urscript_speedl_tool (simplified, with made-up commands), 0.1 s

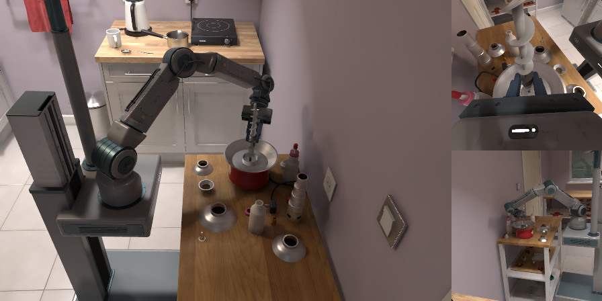R 127 782 1045, -18 57 -80, -97 0 22, 25. Base. Camera 975, 2 63 78, 100 -4 0

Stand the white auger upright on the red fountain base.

speedl(in_tool([-0.026, 0.002, 0.010, 0.00, 0.00, 0.00]), a=5)
rq_move(205)
set_base([0.000, 0.000, 0.00])
